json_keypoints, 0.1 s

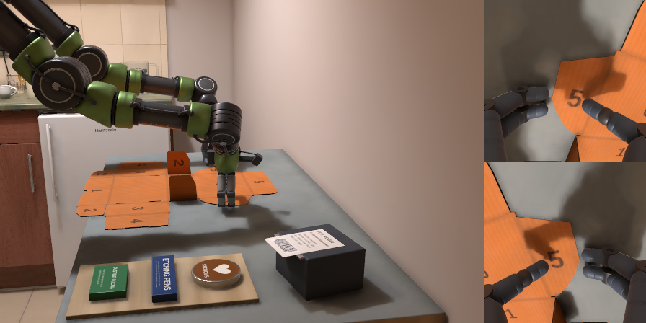R 679 -153 9, 2 14 -99, -17 -98 -14, 40, tips 0 -29 129, 12 28 131, -12 29 131. L 679 150 9, 2 -13 -99, 17 -98 14, 40, tips 0 29 130, 12 -28 130, -12 -28 131. Base. Camera 523 -1341 444, 15 95 -27, 99 -16 0
{"right": {"points": [676.1, -169.4, 127.9, 684.2, -123.7, 13.2, 673.8, -182.4, 4.9], "thumb": [0.0, -29.1, 129.3], "index": [11.5, 27.8, 130.5], "middle": [-11.5, 28.6, 130.5]}, "left": {"points": [676.0, 165.7, 127.8, 683.7, 120.3, 13.0, 673.6, 178.8, 4.8], "thumb": [0.0, 29.2, 129.6], "index": [11.5, -27.6, 130.5], "middle": [-11.5, -28.2, 130.6]}, "base": [0.0, 0.0, 0.000]}

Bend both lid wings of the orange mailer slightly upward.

{"right": {"points": [677.1, -161.8, 121.5, 685.4, -116.0, 6.9, 674.9, -174.9, -1.5], "thumb": [0.0, -29.3, 129.4], "index": [11.5, 27.7, 130.7], "middle": [-11.5, 29.0, 130.4]}, "left": {"points": [676.5, 158.6, 121.4, 684.4, 113.0, 6.7, 674.3, 171.9, -1.6], "thumb": [0.0, 29.1, 129.7], "index": [11.5, -27.5, 130.6], "middle": [-11.5, -28.2, 130.3]}, "base": [-0.1, -0.1, 0.000]}
